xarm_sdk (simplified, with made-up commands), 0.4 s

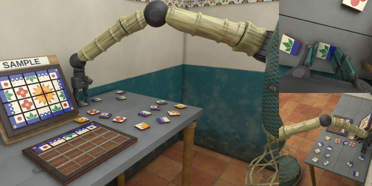R 949 -508 23, 0 0 -100, 75 66 0, 49. Base. Camera 722 671 410, -8 -96 -28, -100 9 -1
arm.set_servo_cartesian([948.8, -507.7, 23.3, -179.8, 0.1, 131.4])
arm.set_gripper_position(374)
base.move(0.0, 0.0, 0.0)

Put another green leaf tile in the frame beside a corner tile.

arm.set_servo_cartesian([949.0, -508.2, 22.4, -179.8, 0.2, 131.3])
arm.set_gripper_position(315)
